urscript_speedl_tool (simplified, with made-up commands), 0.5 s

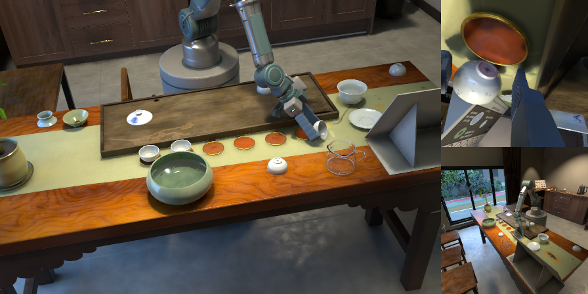R 270 982 1370, 66 75 -9, 13 0 99, 82. Base. Camera 977, -4 61 79, 100 6 0

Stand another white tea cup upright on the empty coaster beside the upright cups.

speedl(in_tool([-0.005, 0.007, 0.001, -0.02, 0.32, 0.02]), a=5)
rq_move(23)
set_base([0.000, 0.000, 0.000])
